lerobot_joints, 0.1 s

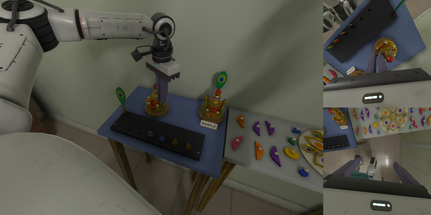R joints 155 25 -126 80 -35 102 -138, 404 -174 362, 0 0 -100, 0 -100 0, 128. L joints 112 55 -113 93 -78 85 21, 488 331 68, 0 0 -100, 24 97 0, 8. Torso joints 215. Base. Head 38 43. Camera 135 52 437, 58 46 -68, 62 -78 0
{"right_j1.pos": 155.4, "right_j2.pos": 25.3, "right_j3.pos": -125.8, "right_j4.pos": 80.4, "right_j5.pos": -35.3, "right_j6.pos": 102.0, "right_j7.pos": -138.2, "right_grip.pos": 100, "left_j1.pos": 111.8, "left_j2.pos": 55.2, "left_j3.pos": -113.0, "left_j4.pos": 93.0, "left_j5.pos": -78.0, "left_j6.pos": 84.6, "left_j7.pos": 21.0, "left_grip.pos": 7, "t1.pos": 214.8, "forward.pos": 0.0, "left.pos": 0.0, "turn_left.pos": 0.0, "pan.pos": 38.4, "tilt.pos": 42.7}

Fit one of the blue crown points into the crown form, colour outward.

{"right_j1.pos": 155.4, "right_j2.pos": 25.5, "right_j3.pos": -125.8, "right_j4.pos": 80.7, "right_j5.pos": -35.3, "right_j6.pos": 101.8, "right_j7.pos": -138.2, "right_grip.pos": 100, "left_j1.pos": 115.2, "left_j2.pos": 54.9, "left_j3.pos": -113.5, "left_j4.pos": 93.1, "left_j5.pos": -75.9, "left_j6.pos": 86.8, "left_j7.pos": 20.1, "left_grip.pos": 7, "t1.pos": 215.8, "forward.pos": -0.1, "left.pos": 0.0, "turn_left.pos": 0.0, "pan.pos": 38.4, "tilt.pos": 42.7}
